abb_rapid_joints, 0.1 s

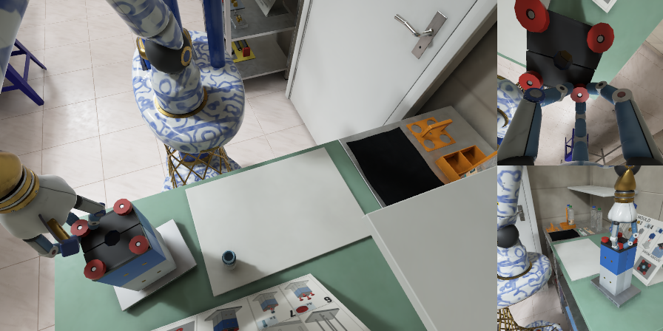R joints 44 19 16 92 -6 70 64, 452 -235 1079, 0 0 -100, 0 -100 0, 23, tips 0 -20 146, 16 10 146, -16 10 146. Torso joints 539. Base. Camera 671 -16 1535, -46 19 -87, 33 94 3
MoveAbsJ [43.7,18.9,16.2,91.7,-5.6,70.1,63.7], vmax, fine, tool0;
g_MoveTo 22.5;
Set_thumb [0.0,-19.9,146.1];
Set_index [16.5,9.5,146.2];
Set_middle [-15.9,10.1,146.3];
Set_torso [539.0];
Set_base [0.0,0.0,0.0];

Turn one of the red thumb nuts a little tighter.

MoveAbsJ [42.3,18.8,14.5,91.6,-5.0,70.2,71.8], vmax, fine, tool0;
g_MoveTo 7.5;
Set_thumb [0.0,-3.5,138.5];
Set_index [-2.9,-1.4,134.7];
Set_middle [3.2,-2.0,134.7];
Set_base [0.0,-0.1,0.0];
